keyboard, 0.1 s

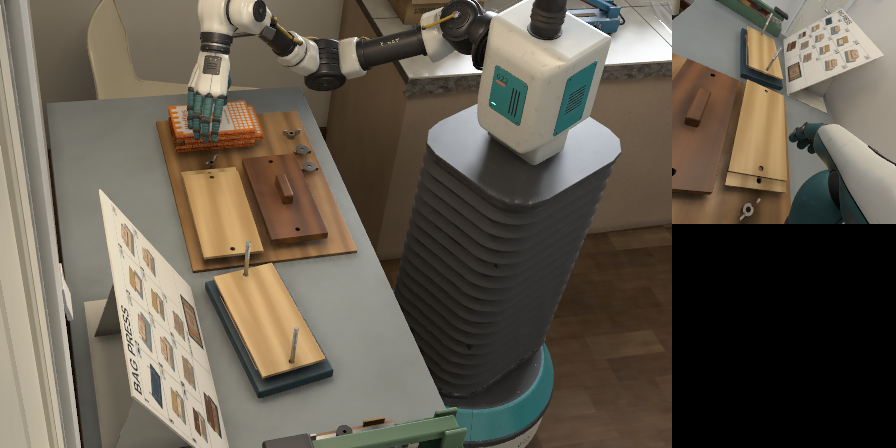R -113 1117 1526, 3 100 -4, -8 -4 -100, 96, tips 16 -23 117, 21 116 118, 4 116 120, -13 117 115, -27 111 97. Base. Camera 1251, 8 67 74, 99 -12 0

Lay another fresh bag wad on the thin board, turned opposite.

> f3 w20 q4 x1
